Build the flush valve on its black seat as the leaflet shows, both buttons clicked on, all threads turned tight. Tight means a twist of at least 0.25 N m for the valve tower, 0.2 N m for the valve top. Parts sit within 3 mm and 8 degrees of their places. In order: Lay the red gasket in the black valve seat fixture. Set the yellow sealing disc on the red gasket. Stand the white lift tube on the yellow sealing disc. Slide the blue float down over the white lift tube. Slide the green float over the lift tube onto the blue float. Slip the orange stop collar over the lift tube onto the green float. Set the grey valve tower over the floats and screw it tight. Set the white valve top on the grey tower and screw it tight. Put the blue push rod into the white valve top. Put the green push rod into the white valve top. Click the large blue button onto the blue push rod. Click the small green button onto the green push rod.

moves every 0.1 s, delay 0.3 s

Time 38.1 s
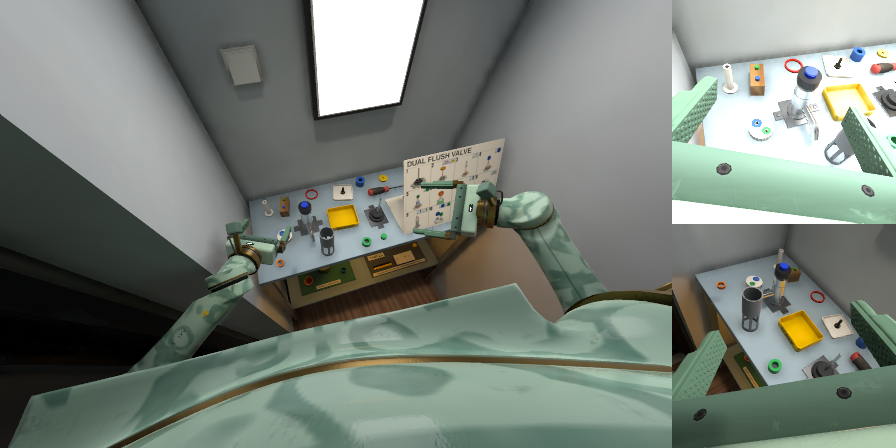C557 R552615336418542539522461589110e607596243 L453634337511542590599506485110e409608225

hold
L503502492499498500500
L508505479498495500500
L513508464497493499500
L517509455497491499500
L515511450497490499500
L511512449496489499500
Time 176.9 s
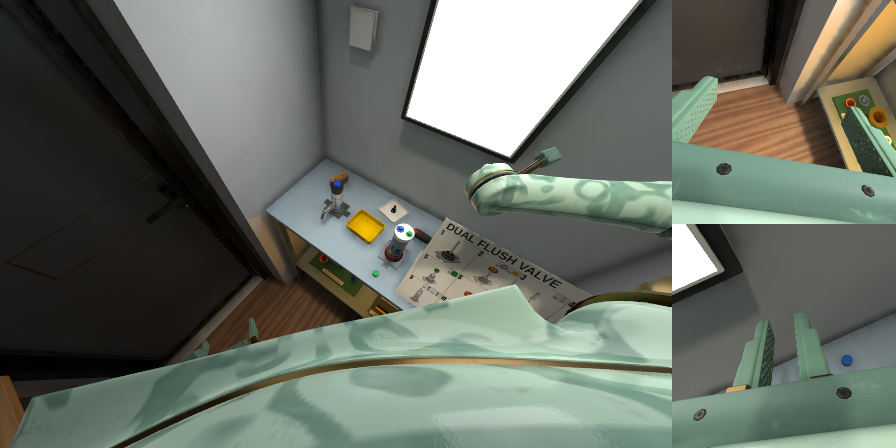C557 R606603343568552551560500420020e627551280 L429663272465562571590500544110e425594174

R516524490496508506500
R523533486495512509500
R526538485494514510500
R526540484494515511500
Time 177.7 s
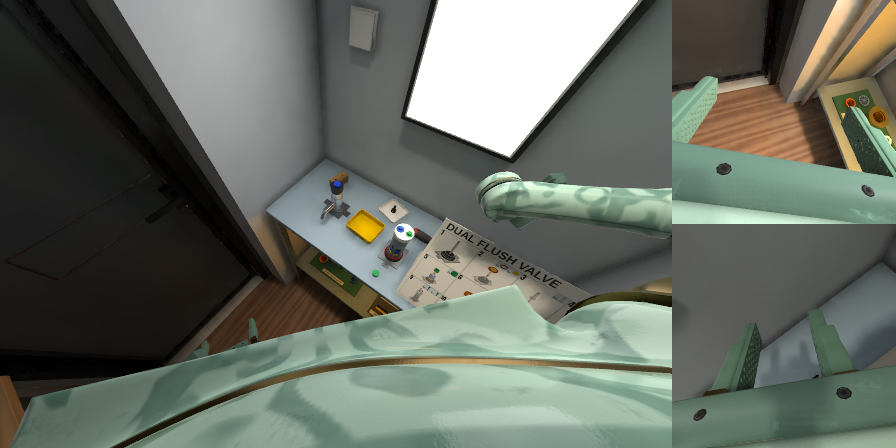C557 R620624334567570527537500407043e629550277 L429663272465562571590500544110e425594174

R523542488497515513500
R522542489498515513500e498505502
R521542489499515513500e496508505
R520542492500515513500
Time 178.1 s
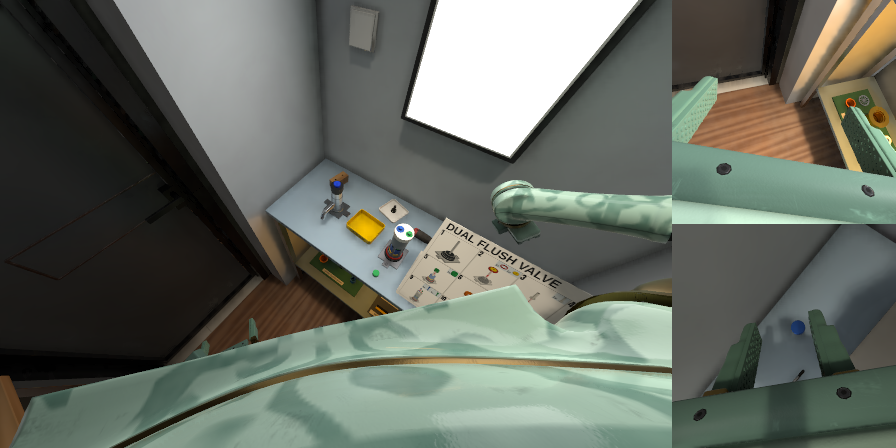C557 R630642329557582509516500401043e629552276 L429663272465562571590500544110e425594174

R518542493500514513500
R512541497501514512500
R506538502501513511500
R494530510502512510500
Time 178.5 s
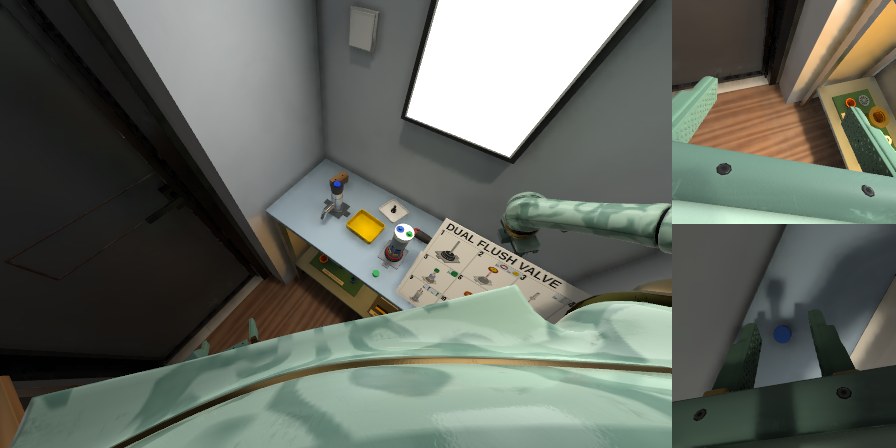C557 R637658325543590498496500400043e627555277 L429663272465562571590500544110e425594174

R484523515502511509500
R484522514502510508500
R490523509502508507500
R496516504502505504500
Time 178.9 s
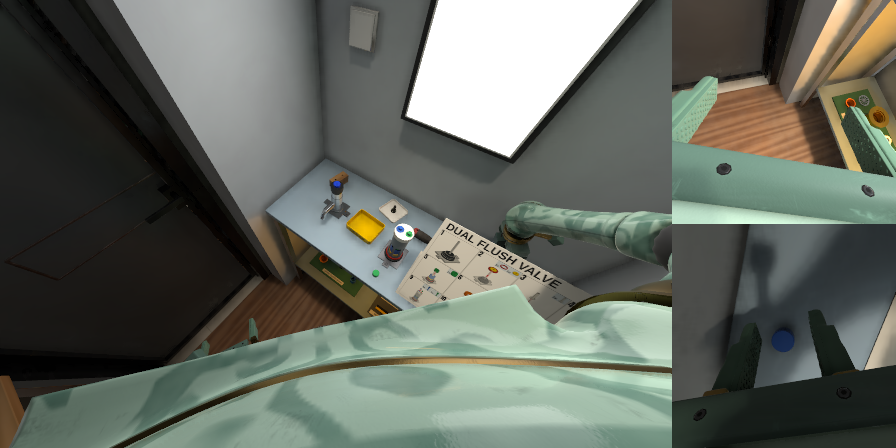C557 R638672327528596494478500402043e621565281 L429663272465562571590500544110e425594174

hold
hold
hold
hold
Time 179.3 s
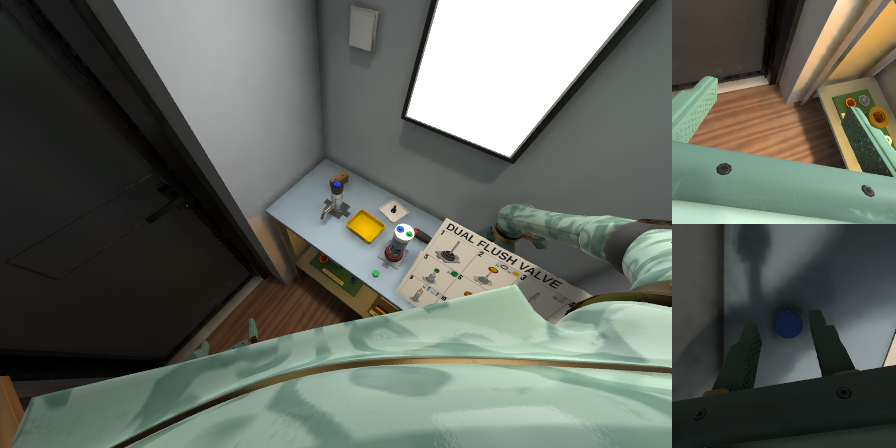C557 R634680331520598493468500405043e614574285 L429663272465562571590500544110e425594174

R500507499
R500513497499500501500
R499515497
R500512499
R500508500
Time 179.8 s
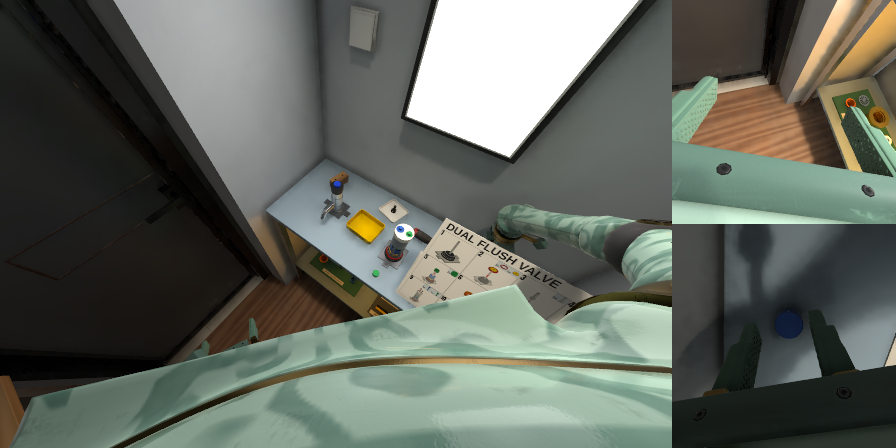C557 R634682330520598494468500405043e612576286 L429663272465562571590500544110e425594174

hold
hold
R500499500500500500474
hold
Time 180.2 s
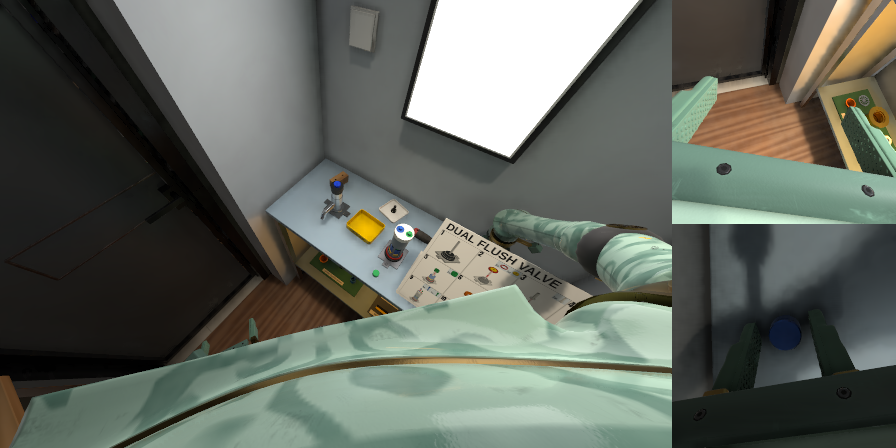C557 R634686330519598493468499405043e609579287 L429663272465562571590500544110e425594174

hold
hold
hold
hold
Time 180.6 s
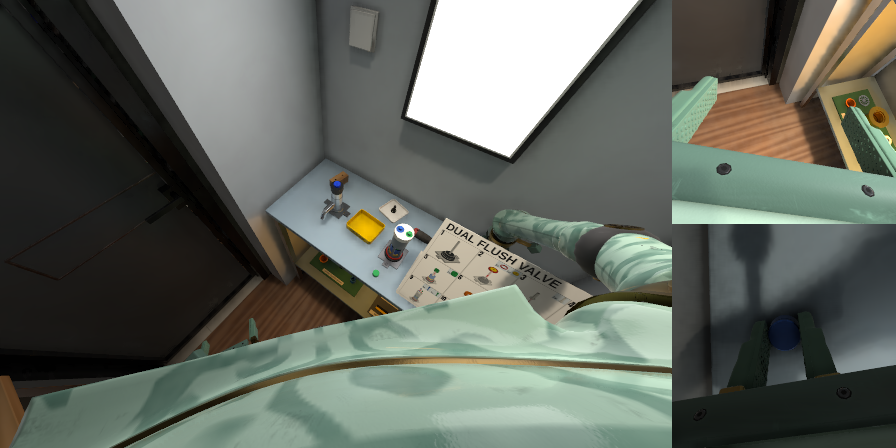C557 R634686330519598493468499405026e609579287 L429663272465562571590500544110e425594174

R499486500500496500500
R497470500500492500500
R492457500500487500500
R487452500500484500500
R484449501500482500500
R483449502500481500500
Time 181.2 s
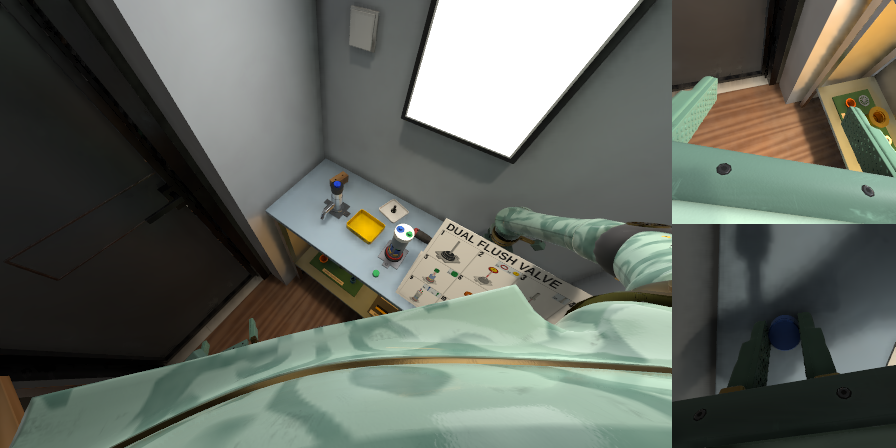C557 R633679330520598494476499403026e618570283 L429663272465562571590500544110e425594174

R482449502499480500500
R482450501499480500500
R481450501499480500500
R480450502500480500500
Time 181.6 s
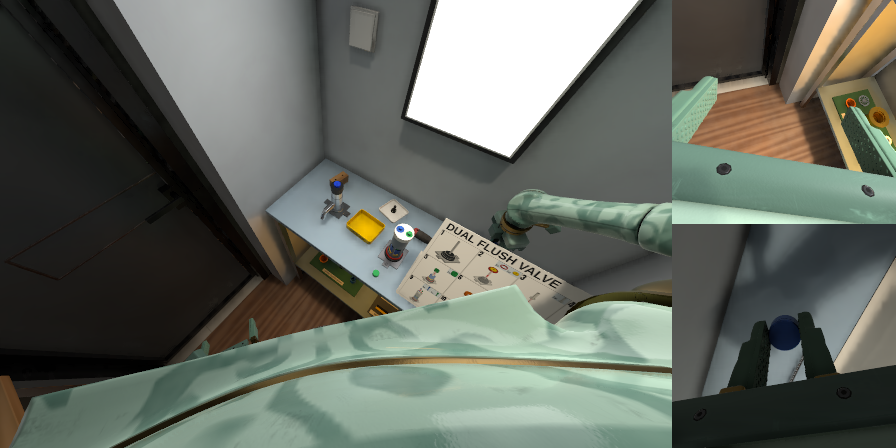C557 R627658331521598500501500400026e627554277 L429663272465562571590500544110e425594174

R477451502500481500500
R474453502500481500500
R470456502499480500500
R466459503499480500500
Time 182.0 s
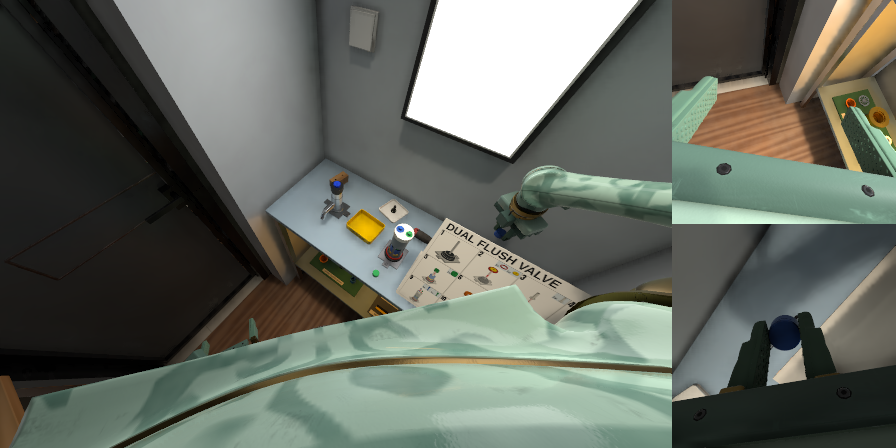C557 R619638332520598506529500404026e631543272 L429663272465562571590500544110e425594174

R461463503500481500500
R457468503500481500500
R453475503500480500500
R450481504500480500500
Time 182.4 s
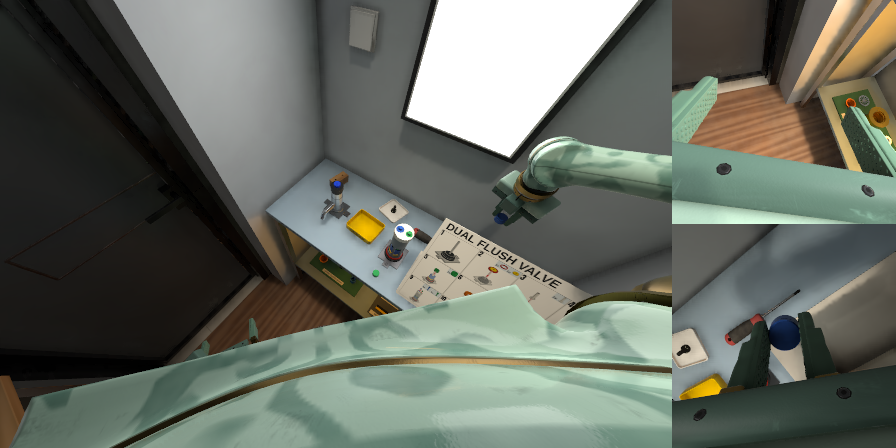C557 R608622333518598510551499414026e632539270 L429663272465562571590500544110e425594174

R448489504500481500500
R446494504500481500500e485519529
R446499503500481500500
R446503503500481500500
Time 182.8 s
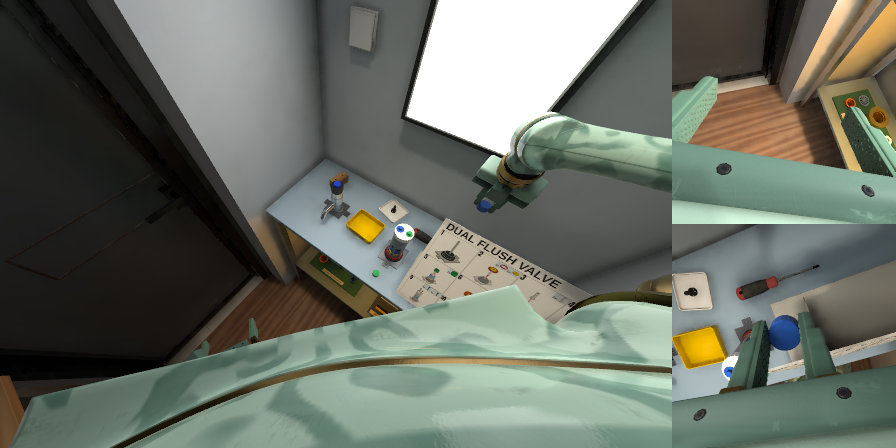C557 R587610335514598516575500434026e629544278 L429663272465562571590500544110e425594174

R447509503499481501500
R450514503500481501500
R458523503500482500500
R468532501500482500500
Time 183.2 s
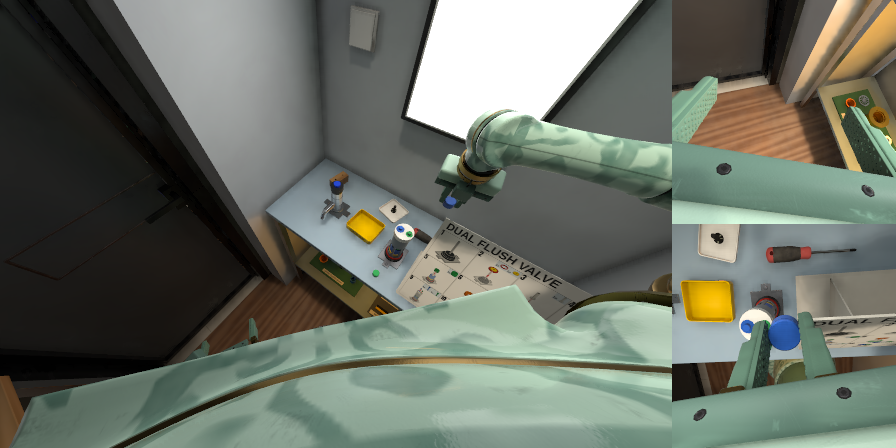C557 R567610336511598519589499454026e623551288 L429663272465562571590500544110e425594174

R482541501500482501500
R494547500501483501500
R500544500501485500500
R501535500501488500500
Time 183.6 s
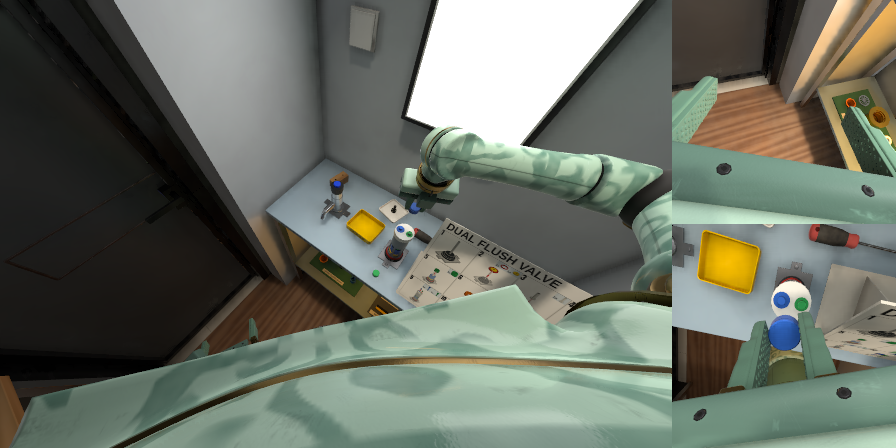C557 R549619337505598520598499479026e613561297 L429663272465562571590500544110e425594174

R501519500
R501507500500498500500
hold
hold
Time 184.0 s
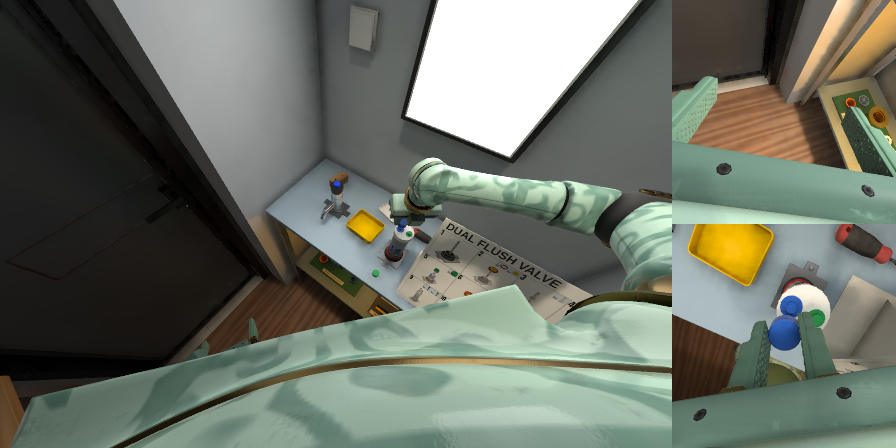C557 R547638337500598521600499502026e611570294 L429663272465562571590500544110e425594174

hold
hold
R503505505500500501500
R506510509499500501500
R506512507
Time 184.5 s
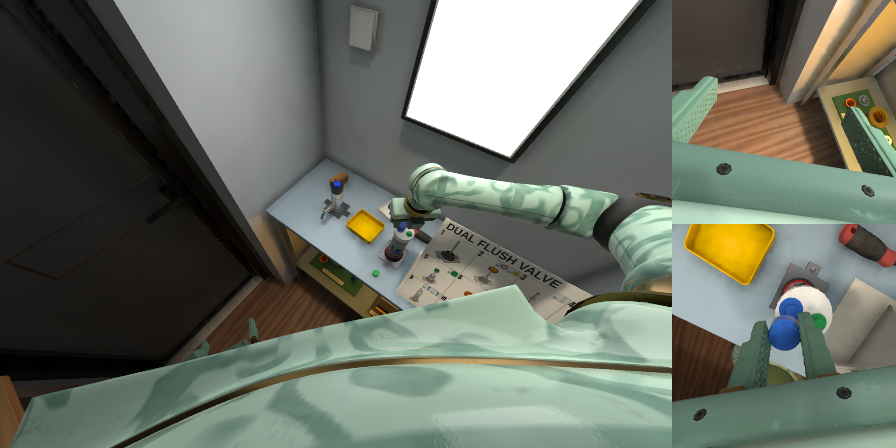C557 R547638337500598521600499503026e611570294 L429663272465562571590500544110e425594174

R502511503
R500511500
R500511500
R500507499
